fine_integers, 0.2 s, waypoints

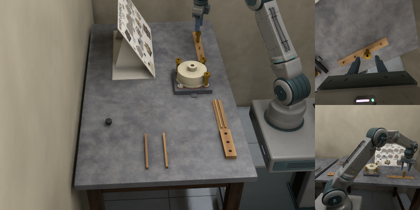R 362 -515 98, 0 0 -100, -38 -93 0, 44. Base. Camera 657 1277 1161, -4 -75 -66, -100 5 0
36177,-51512,9800,30795,-6010,-53,4442,0,0,0

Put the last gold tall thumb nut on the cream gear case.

36181,-51522,8534,30794,-6019,-54,4443,0,1,-1
